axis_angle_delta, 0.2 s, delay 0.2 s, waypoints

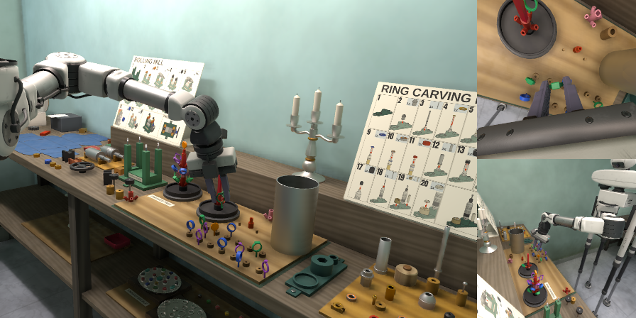R 705 -153 107, 30 -9 -95, 47 -86 22, 23. Camera -34 -705 461, 80 54 -27, 58 -81 7

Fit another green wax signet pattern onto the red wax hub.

position: 2.6 5.8 0.0; rotation: -0.32 0.40 0.86 28.4; gripper: 2.2
